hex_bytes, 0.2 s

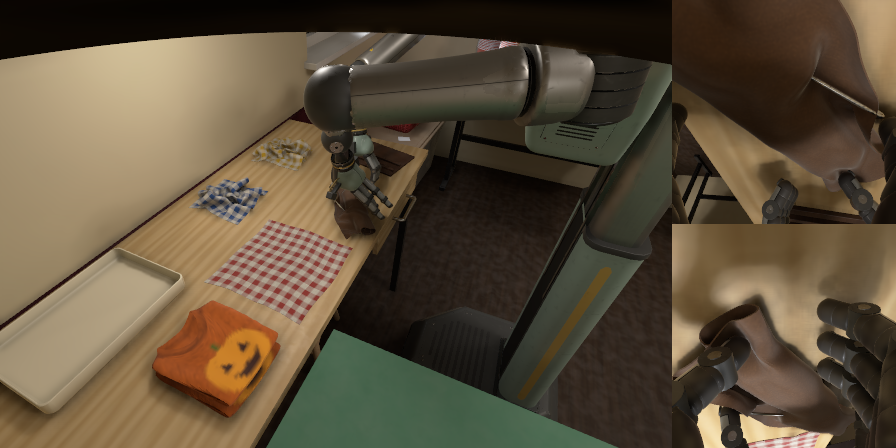R 80 639 970, 10 94 -32, 93 -20 -31, 45, tips 0 -32 145, 23 30 147, 0 30 147, -23 31 147. L 56 637 862, 22 96 18, -81 8 57, 126, tips 0 76 144, 23 -103 129, 0 -73 147, -23 -103 129. Base. Camera 1446, 0 64 77, 100 -1 0

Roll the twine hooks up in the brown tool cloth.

8008008008008008009E98008008008008008008008008008008008007D782B80F78B80C706000800800800800800800800800800800800800800800800
